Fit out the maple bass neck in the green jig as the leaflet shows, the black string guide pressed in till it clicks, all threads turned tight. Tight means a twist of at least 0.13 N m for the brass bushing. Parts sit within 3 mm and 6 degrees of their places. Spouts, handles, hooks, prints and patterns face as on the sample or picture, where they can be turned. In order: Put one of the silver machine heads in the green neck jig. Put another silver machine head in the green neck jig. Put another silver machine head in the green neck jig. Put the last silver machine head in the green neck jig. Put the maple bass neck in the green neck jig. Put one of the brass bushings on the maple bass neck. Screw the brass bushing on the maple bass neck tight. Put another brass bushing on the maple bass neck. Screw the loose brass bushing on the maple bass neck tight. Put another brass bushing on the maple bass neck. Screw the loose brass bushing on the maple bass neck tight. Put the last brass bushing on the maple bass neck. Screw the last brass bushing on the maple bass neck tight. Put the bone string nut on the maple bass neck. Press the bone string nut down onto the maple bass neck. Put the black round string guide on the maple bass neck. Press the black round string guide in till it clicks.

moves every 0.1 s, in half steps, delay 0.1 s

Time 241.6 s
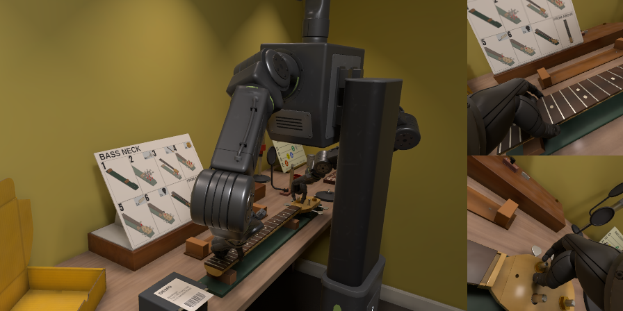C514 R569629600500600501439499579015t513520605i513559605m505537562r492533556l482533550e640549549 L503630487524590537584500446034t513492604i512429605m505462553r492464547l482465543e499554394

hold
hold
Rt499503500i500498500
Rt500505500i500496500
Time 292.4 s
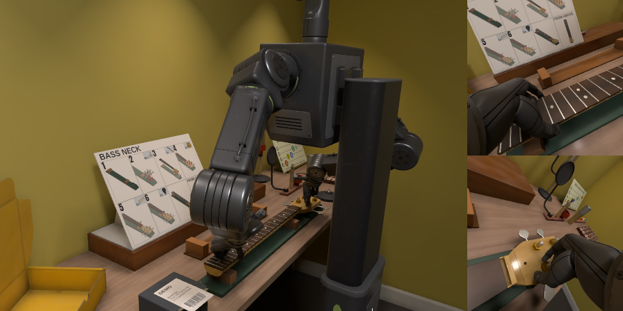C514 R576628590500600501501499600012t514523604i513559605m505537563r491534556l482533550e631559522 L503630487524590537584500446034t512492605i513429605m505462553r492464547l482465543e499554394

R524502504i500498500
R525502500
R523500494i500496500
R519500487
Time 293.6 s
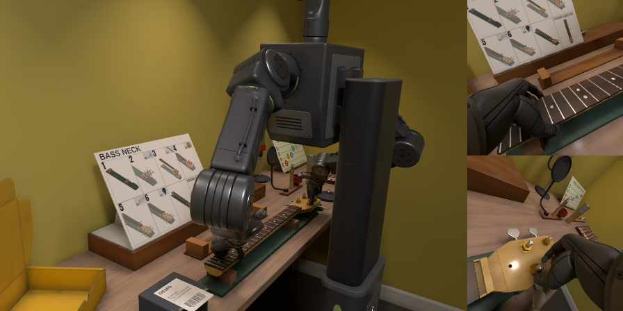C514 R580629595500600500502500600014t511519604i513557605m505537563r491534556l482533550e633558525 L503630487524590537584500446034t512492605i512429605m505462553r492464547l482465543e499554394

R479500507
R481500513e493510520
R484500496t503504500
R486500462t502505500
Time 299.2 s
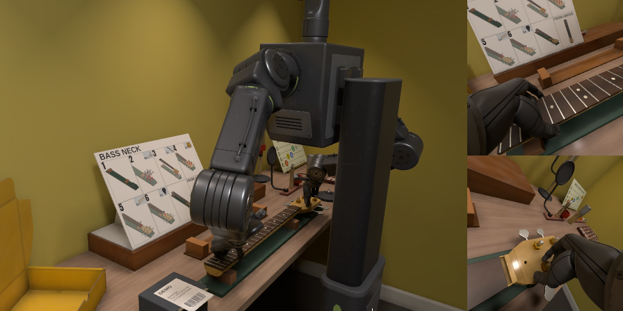C514 R576629590500600501501499600012t514523604i513558605m505537563r491534556l482533550e631559522 L503630487524590537584500446034t513492605i512429605m505462553r492464547l482465543e499554394

R525502502
R524500496
R522500488i499496500
R518500491
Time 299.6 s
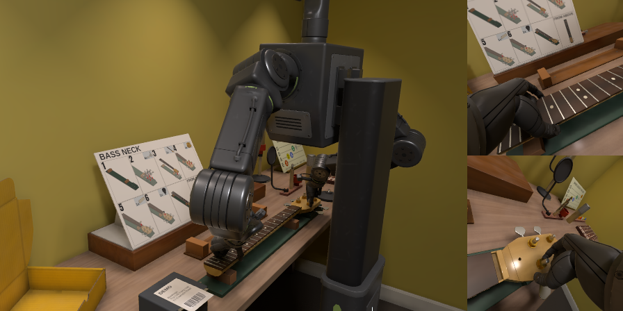C514 R579629591500600500501500600015t513521604i513561606m505537563r491534556l482533550e633557522 L502630487524590537584500446034t512492605i512429605m505462553r492464547l482465543e499554394

R516500521i500493499
R511500549
R500500548i501493498
R490500527i500499500
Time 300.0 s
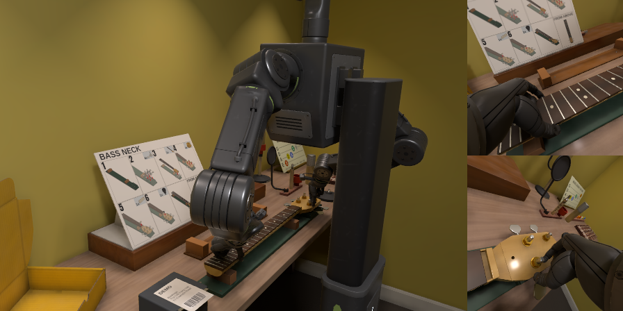C514 R582629594500600500502500600013t513521604i512556605m505536562r491534556l482533550e634556523 L503630487524590537584500446034t513492605i512429605m505462553r492464547l482465543e499554394

R483500506i500502500
R479500497
R477500498t501502500
R478500504
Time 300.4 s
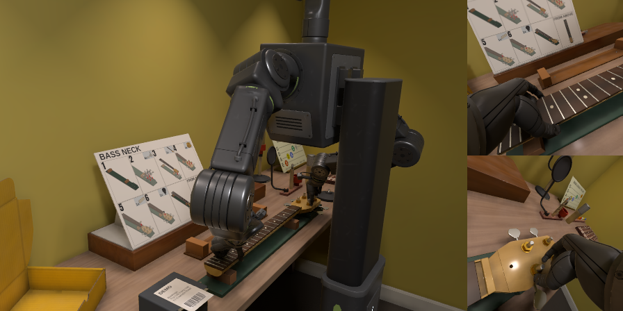C514 R580629595500600500502500600015t511519604i513557605m505536563r491534556l482533550e633558526 L503630487524590537584500446034t512492605i512429605m505462553r492464547l482465543e499554394

R480500511t502503500
R484500508t503504500
R484500479t503505500e496502491
R488500454t504507500
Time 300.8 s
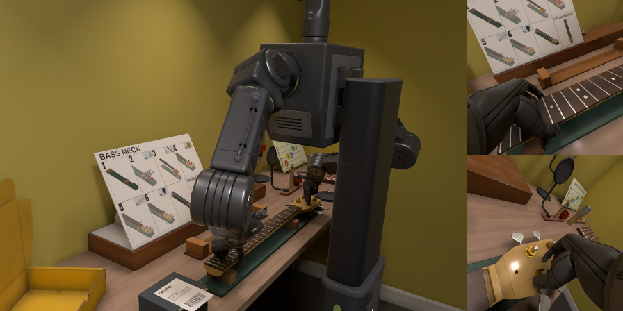C514 R577629596500600500501500600017t511517605i513557605m505537563r491534556l482533550e632560527 L503630487524590537584500446034t513492605i512429605m505462553r492464547l482465543e499554394

R499500455
R510500475t500501500
R517500496t499498500
R522502505
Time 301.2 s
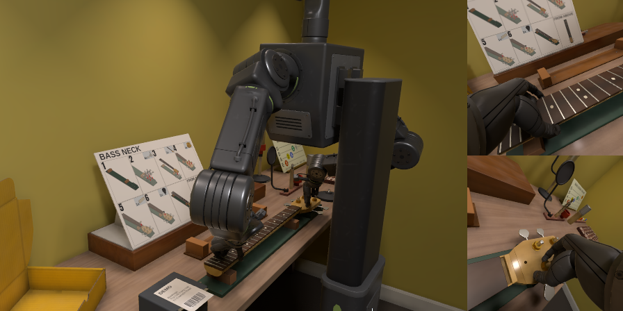C514 R576629590500600501501499600012t514523605i513558605m505537563r491534556l482533550e632559523 L503630487524590537584500446034t513492605i513429605m505462553r492464547l482465543e499554394

R526502504
R526500497t499499500
R526500489t499500500
R525500492i498497500
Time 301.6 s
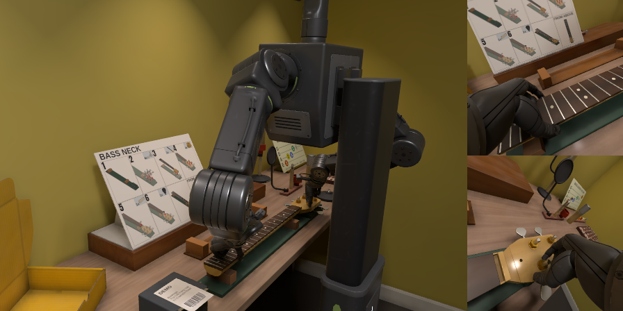C514 R579629591500600501501499600015t513521605i514562606m505537563r491534556l482533550e633557523 L502630487524590537584499446034t513492605i513429606m505462553r492464547l482465543e499554394

R518500520i499494500
R512500548i500493500
R499500546i500493499
R490500527i500499500
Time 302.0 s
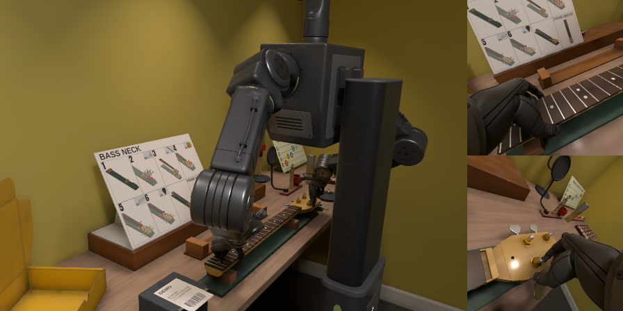C514 R582629592500600500502500600014t513521605i512558606m505536562r491534556l482533550e635556524 L503630487524590537584500446034t512492605i512429605m505462553r492464547l482465543e499554394

R483500504i500501500
R479500497
R477500498
R476500504t503502500
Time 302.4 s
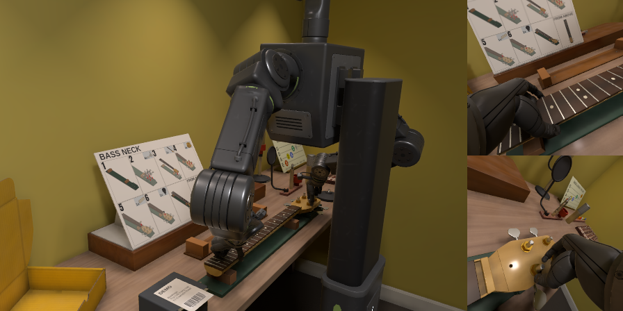C514 R580629595500600500502500600015t510520605i512557606m505536563r491534556l482533550e634557526 L503630487524590537584500446034t512492605i512429605m505462553r492464547l482465543e499554394

R478500512t504503499e492510517
Rt506503499i500502500
R499500496
R513498480
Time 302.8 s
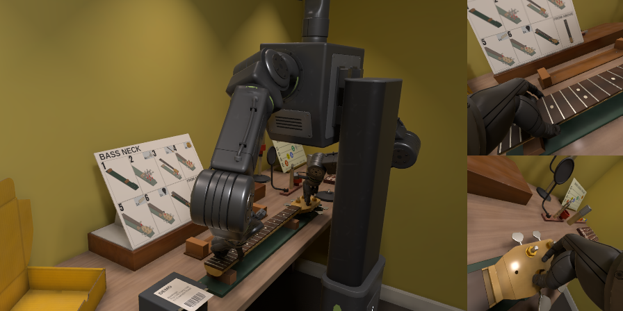C514 R577629596500600500502500600017t513517605i513558606m505537563r491534556l482533550e632559528 L503630487524590537584500446034t513492605i512429605m505462553r492464547l482465543e499554394

R516498475t501504499
Rt500502500
Rt498500501
Rt498499501
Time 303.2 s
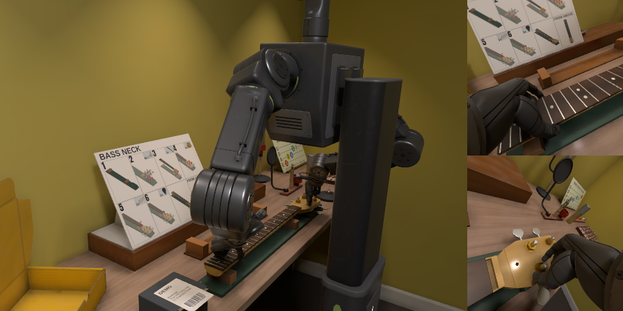C514 R579629593500600500502500600014t515521604i513559606m505537563r491534556l482533550e633558525 L503630487524590537584500446034t512492605i512429605m505462553r492464547l482465543e499554394

hold
Rt499499500
R500500500500494500500
R500502502500472500500
R500502502500446500500
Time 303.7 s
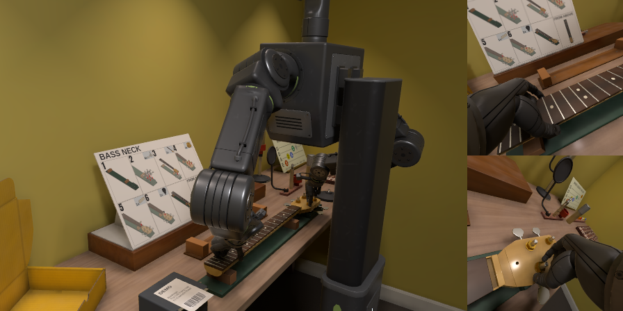C514 R579629593500600500501500600016t513520605i513559606m505537563r491534556l482533550e633557525 L503630487524590537584500446034t512492605i512429605m505462553r492464547l482465543e499554394

R502502501500426500500
R502502501500414500500
R500502500498412500500
R500502500498416500500e541414626
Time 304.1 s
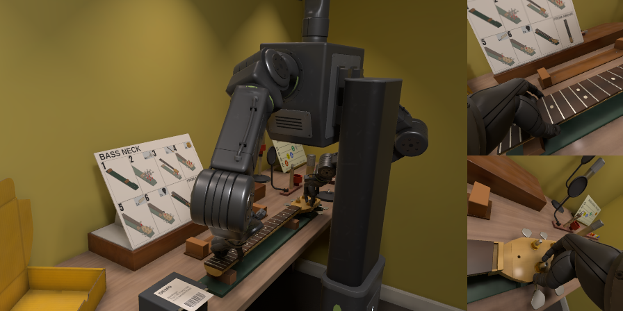C514 R579629593500600501470499595016t513519605i513559606m505537563r491534556l482533550e641549534 L503630487524590537584500446034t512492605i512429605m505462553r492464547l482465543e499554394

R500502500498440500500
R500502500498464500500
hold
Rt500504500i500496500
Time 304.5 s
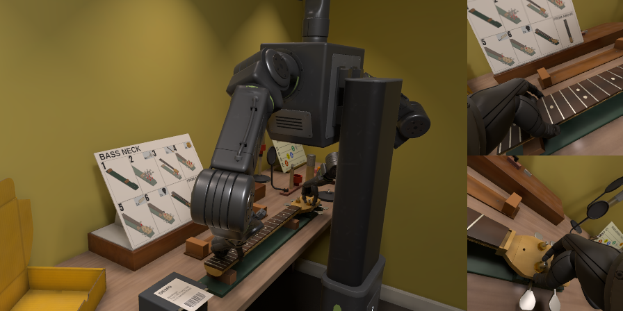C514 R579629594500600500438500578016t513520605i512559606m505537563r491534556l482533550e646538550 L503630487524590537584500446034t512492605i512429605m505462553r492464547l482465543e499554394

Rt500506500i500494500
Ri501493500
Rt500505500i501492500
Rt500505500i501492500
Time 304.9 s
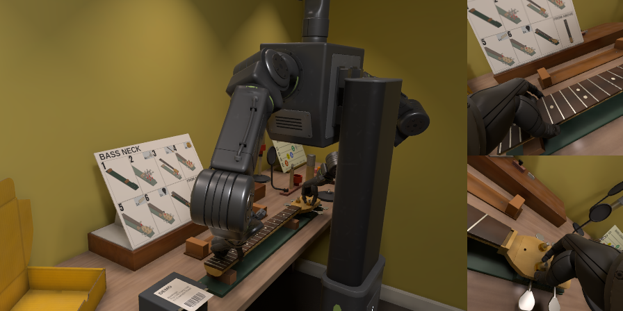C514 R579629593500600500435500576010t513524605i512557606m505536563r491534556l482533550e646538551 L503630487524590537584500446034t512492605i512429605m505462553r492464547l482465543e499554394

Rt500500499i501491499
Ri501490499
Rt500504499i501493498
Rt501516496i503484494m500500498r500500499l500500499
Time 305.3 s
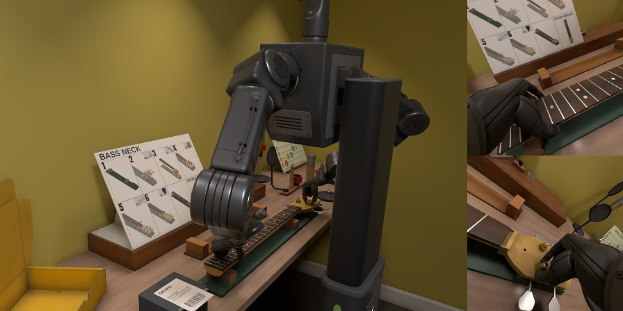C514 R578629593500600500435500576007t513525604i513552607m505536563r491534556l482533550e646538551 L503630487524590537584500446034t512492605i512429605m505462553r492464547l482465543e499554394

Rt503525491i505476489m501500497r500500497l501500498
Rt504529488i506471486
Rt503528488m500500497l501501498
Rm500500497r500500498l501500498
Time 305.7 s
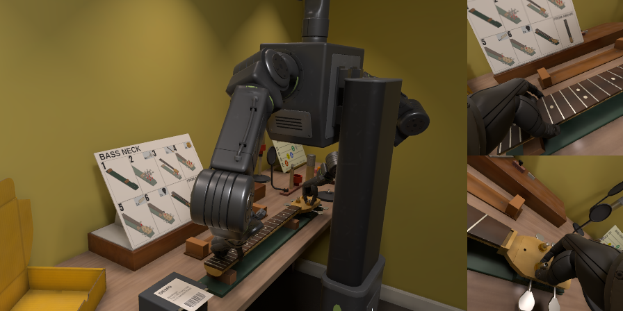C514 R579629593500600500435500576004t513527604i513550606m506537560r491534553l482533548e646538551 L503630487524590537584500446034t512492605i512429605m505462553r492464547l482465543e499554394

Rr500500498l500500498
Rm500500497r500500498l500500498
hold
Rm500500497r500500498l500500498
R502502500500504498500t504530486i507469483r500501498l500501498
R502502500500512498500t504532484i507467481m500500498r500501498
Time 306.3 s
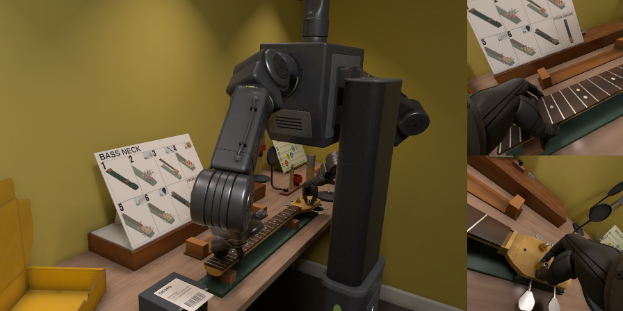C514 R579629593500600500435500576004t513527605i513550606m505537555r492534550l482533544e646538551 L503630487524590537584500446034t512492605i512429605m505462553r492464547l482465543e499554394

R500502500500522500500m500501498r500501498
R500502500500530500500l500501499
R502502500500534500500
R502502500500534500500
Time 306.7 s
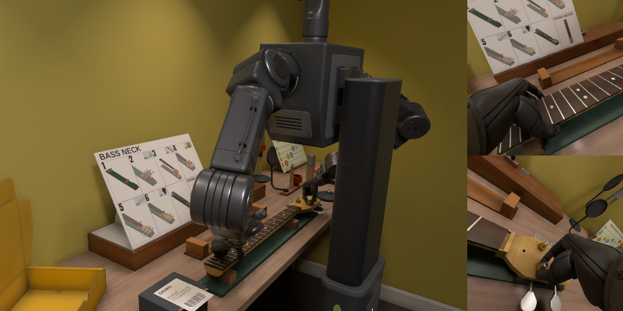C514 R579629593500600500443500582004t511527604i513550606m505538553r492535548l482535543e646540548 L503630487524590537584500446034t512492605i512429605m505462553r492464547l482465543e499554394

R502502500500534498500
R502502500500534498500t507532484r500501499
R502502500500536498500
R502502500500536500500
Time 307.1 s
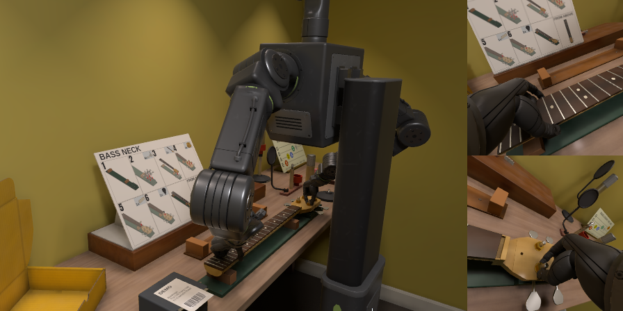C514 R579629593500600500458500591004t509527604i514550606m505538553r492535547l482535543e644545541 L503630487524590537584500446034t513492605i513429606m505462553r492464547l482465543e499554394

R502502500500536500500t510532484
R502502500500534500500
R502502500500534500500t512532484i506468482
R502502500500534500500e473532466
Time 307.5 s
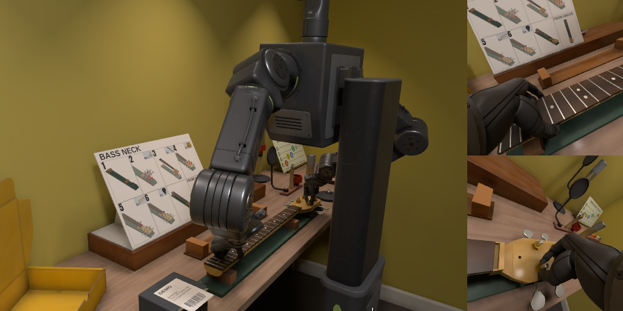C514 R578629593500600500475500597003t507528604i514549606m505538553r492536547l482535543e640550533 L503630487524590537584500446034t513492605i513429606m505462553r492464547l482465543e499554394

R502502500498536500500t514532484
R502502500498536499500
R502502500498536499500
R502502500500536498500t515533483i506469482
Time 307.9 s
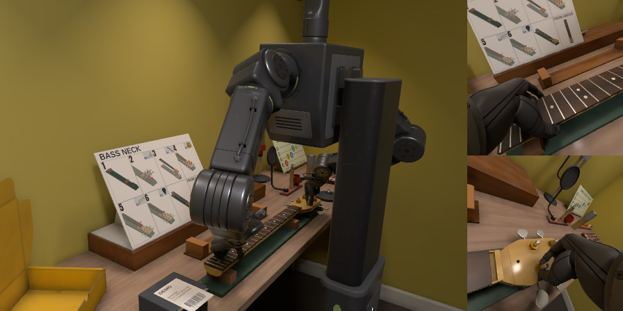C514 R579629593500600500490500599003t507528604i514549606m505538553r492536547l482535543e636554528 L503630487524590537584500446034t513492605i513429606m505462553r492464547l482465543e499554394

R504502499500536500500
R504502499500536500500
R503502497500536500500t516533483e472524487
R501502498500536498500e479520499
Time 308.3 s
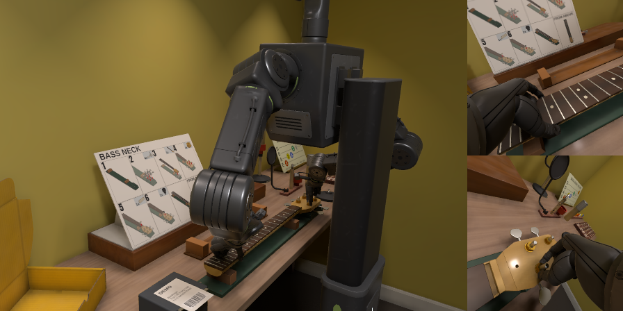C514 R579629594500600500510500600003t507527604i514549606m505538553r492536547l482535543e631559523 L503630487524590537584500446034t513492605i513429606m505462553r492464547l482465543e499554394

R501502498500534498500t517533483i506469483
R503502497498536500500e484516508
R503502497498534500500t518534482e487514512
Rt519534482
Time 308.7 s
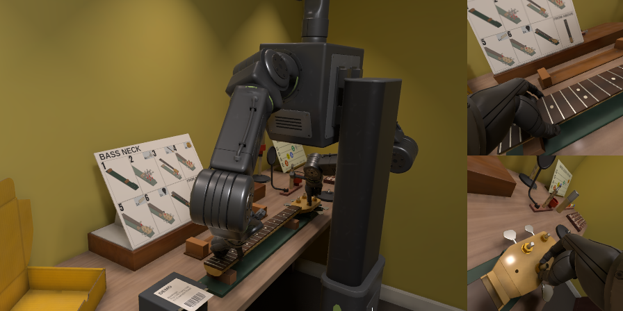C514 R579629594500600500527500596003t507527604i514549606m505538553r492536547l482535543e628562523 L503630487524590537584500446034t512492605i513429606m505462553r492464547l482465543e499554394

Ri506469483
hold
hold
hold
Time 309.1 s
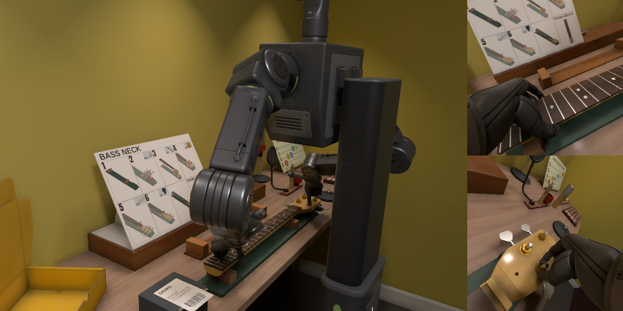C514 R579629594500600500533500594004t507527604i514549606m505538553r492536547l482535543e628563525 L502630487524590537584500446034t512492605i513429605m505462553r492464547l482465543e499554394

R502500500500500500500
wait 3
R500500500500500500500
hold
hold
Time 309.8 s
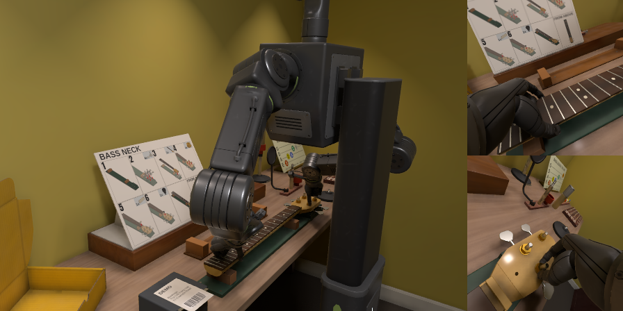C514 R579629594500600500532500595004t507527604i514549606m505538553r492536547l482535543e628563525 L503630487524590537584500446034t512492605i513429605m505462553r492464547l482465543e499554394

hold
Rt515531484i505471484
R502500500500504500500t509515496i501486495
R501500498498506499500t500499500i500501500
hold
R503502497498506499500t501498500i500502500
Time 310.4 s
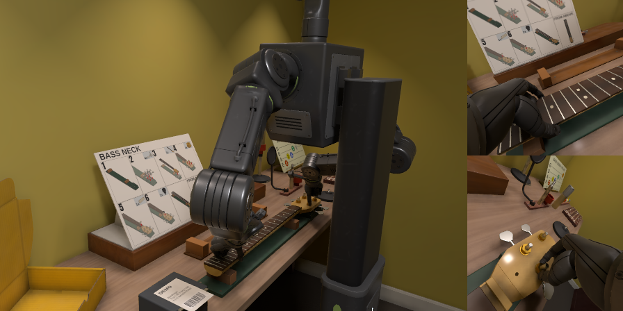C514 R579629594500600500533500594006t506526604i514551606m505538553r492536547l482535543e628563525 L503630487524590537584500446034t512492605i513429605m505462553r492464547l482465543e499554394

R503502497500504500500i500501500
Rt501496500i499503500
Rt504492500i499509499m500499504r500500503l500499503
Rt504494500i498510498m500500505r500499503
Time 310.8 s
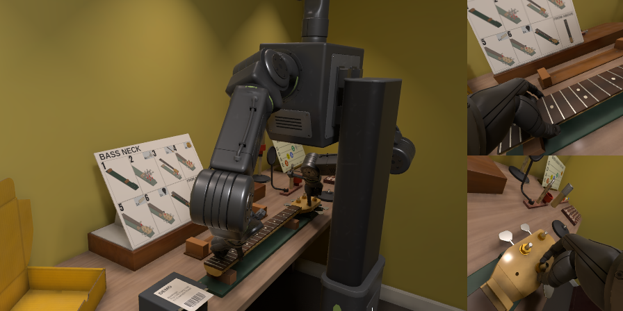C514 R579629593500600500535500594010t507523604i514553606m505538553r492536547l482535543e627563525 L503630487524590537584500446034t512492605i513429605m505462553r492464547l482465543e499554394

Rt504497500m500500505r500498506l501498505
Rm500500505r500499504l500500503
Rt502501500i500499500m500499504r500500503l500500503
R499498502i500497501m500499504r500500502
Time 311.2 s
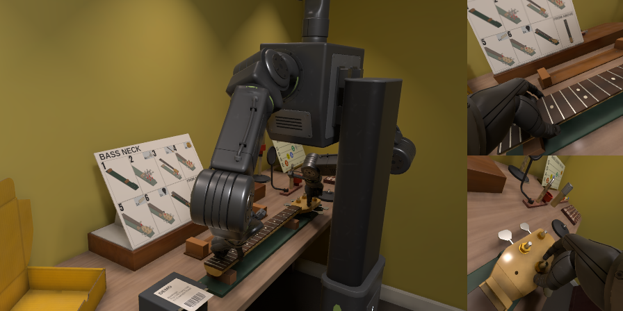C514 R579629593500600500535500594019t512519604i512562604m506537559r492534553l482534548e627563524 L503630487524590537584500446034t512492605i512429605m505462553r492464547l482465543e499554394

R500496502
R500494502r500500502
R500494500l501500501
Rr500500501l501499501
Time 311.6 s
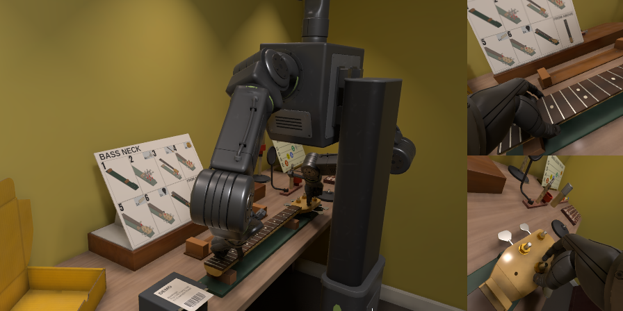C514 R579628593500600500535500594016t512519604i513560605m506536562r492534555l482534549e627563524 L503630487524590537584500446034t512492605i512429605m505462553r492464547l482465543e499554394

hold
hold
R494482501500496500500
R486466503500490498500t500497500i500503500
R471458509501476498500t500491500i500508500
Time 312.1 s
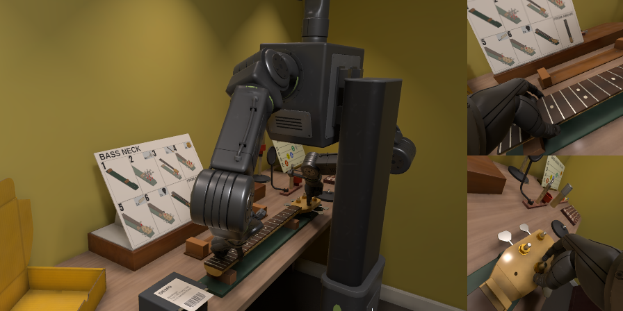C514 R579628593500600500535500594016t513519604i513560605m506536562r492534555l482533550e627563524 L503630487524590537584500446034t512492605i512429605m505462553r492464547l482465543e499554394

R456460513501464496500i500508500
R442468517503454495500i500506500e517494558
R437476518503448495500
R434482517503446495500
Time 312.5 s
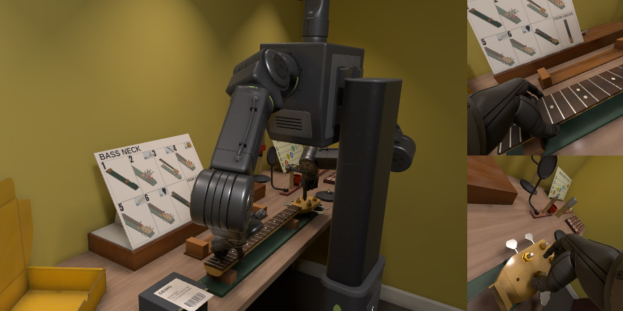C514 R573622595502600501520499598028t512511604i513568605m506536562r492534555l482533550e629562529 L503630487524590537584500446034t512492605i512429605m505462553r492464547l482465543e499554394

R436486516502446493500
R437488518502446493500
R436490516502446493500
R439490518501446496500
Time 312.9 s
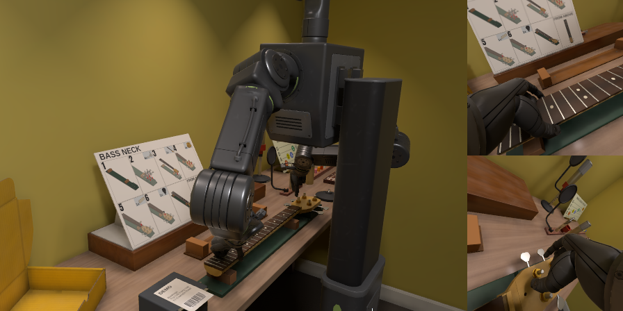C514 R563619597505600503492497600029t512510604i513569605m506536562r492534555l482533550e630562540 L503630487524590537584500446034t512492605i512429605m505462553r492464547l482465543e499554394

R438490516501446496500e499484583
R438490516501446496500
R438490516503446495500
R438492516503444495500
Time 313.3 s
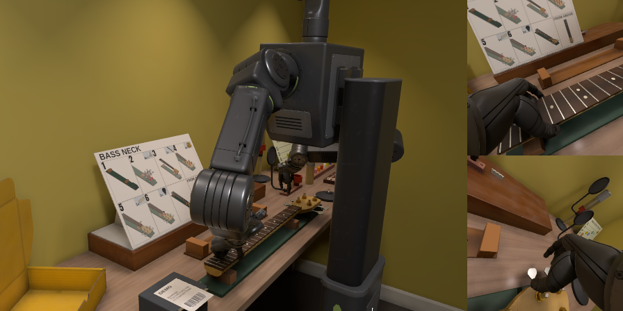C514 R554618600507600506464497593029t512510604i513569605m506536562r492534555l482533550e630560552 L503630487524590537584500446034t512492605i512429605m505462553r492464547l482465543e499554394

R439492518503446495500
R437492518503446497500
R436492516503446497500
R436494516503446497500
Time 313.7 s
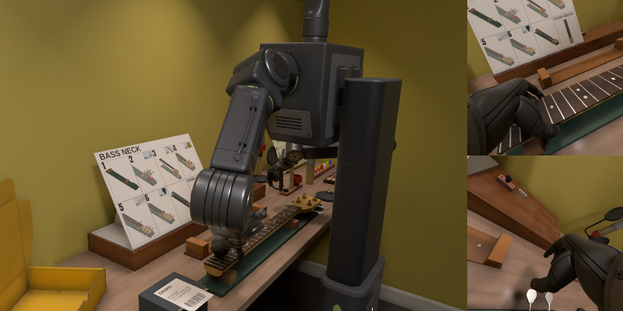C514 R546617602508599509442497581029t512510604i513569605m506536562r492534555l482533550e627558564 L503630487524590537584500446034t512492605i512429605m505462553r492464547l482465543e499554394

R436494516505446497500
R436496516506446499500
R436496516506446499500
R437496518504446499500
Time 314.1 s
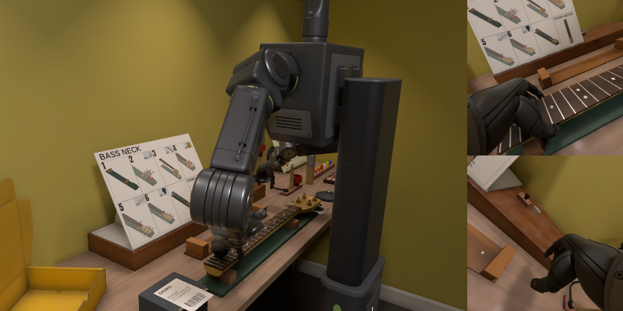C514 R534616605506599514419497559029t512510604i513569605m506536562r492534555l482533550e623555575 L503630487524590537584500446034t512492605i512429605m505462553r492464547l482465543e499554394

R437496518504446499500
R436496516504446499500
R438496516506446499500
R438498516506446500500
